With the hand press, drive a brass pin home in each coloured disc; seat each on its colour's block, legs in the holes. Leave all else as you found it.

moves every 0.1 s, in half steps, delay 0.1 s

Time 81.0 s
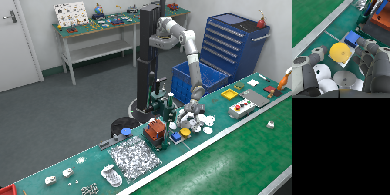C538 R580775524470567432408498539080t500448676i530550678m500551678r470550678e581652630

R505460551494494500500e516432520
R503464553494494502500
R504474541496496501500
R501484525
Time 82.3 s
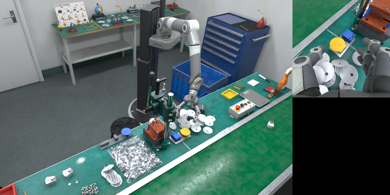C538 R581767536473564428406500535115t500431680i530584678m500569681r470584678e584637635

Ri500532485m500521497
Rt500488498i500516489r500518488
Rt500492498i500510492r500511492
Rr500508494
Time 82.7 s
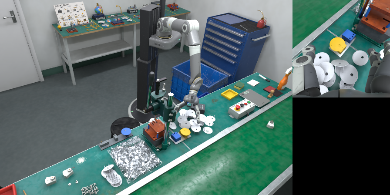C538 R581767536473564428406500535152t500409677i530620661m500590678r470620661e584638635

R499498502t500502499m500496500r500505496
R492496507t500512499m500488500
R481494514498502501500m500489500
R462490526496504501500t500509499m500490499
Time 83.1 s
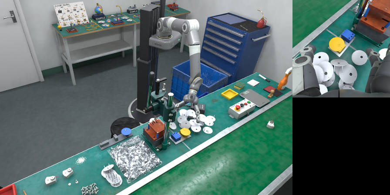C538 R579766538473564428406500535138t500418677i530624657m500579679r470625657e583636635

R443484540496506501500t500507499m500490499
R427478551496508501500t500507500m500489500
R418476556497510503500t500507500m500488500
R417478556497510503500t500507500m500488500e470464503
